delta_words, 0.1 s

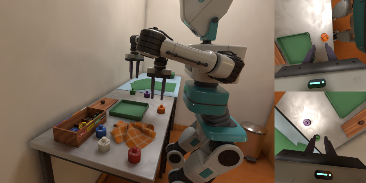R -13 238 1086, 0 100 0, -91 0 -42, 35. L 127 291 808, 0 100 -1, 95 0 -31, 44. Base. Camera 396, 1 31 95, 100 -4 0

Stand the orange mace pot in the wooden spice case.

R right 0 L right 29 down 15 away 13 tipaway 0 B500500500
